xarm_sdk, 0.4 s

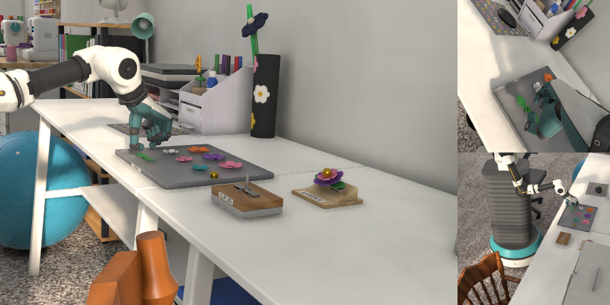R 520 -227 24, 0 -1 -100, 99 14 0, 11, tips 18 29 107, 18 65 108, 6 43 74, -10 40 66, -21 39 60. Base. Camera -227 -1174 291, 72 66 -22, 69 -73 5
arm.set_servo_cartesian([519.7, -226.8, 23.7, -179.9, 0.3, 97.9])
arm.set_gripper_position(95)
arm.move_thumb(17.9, 28.5, 106.9)
arm.move_index(17.6, 65.0, 107.6)
arm.move_middle(6.2, 43.5, 73.6)
arm.move_ring(-9.5, 39.6, 65.6)
arm.move_little(-21.3, 38.9, 59.6)
base.move(0.0, 0.0, 0.0)

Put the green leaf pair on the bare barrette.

arm.set_servo_cartesian([520.1, -224.3, 17.7, -180.0, 0.2, 97.8])
arm.set_gripper_position(96)
arm.move_thumb(17.9, 28.1, 107.8)
arm.move_index(17.6, 64.9, 107.6)
arm.move_middle(6.2, 43.6, 73.9)
arm.move_little(-21.2, 39.2, 59.6)
base.move(0.0, -0.3, 0.0)
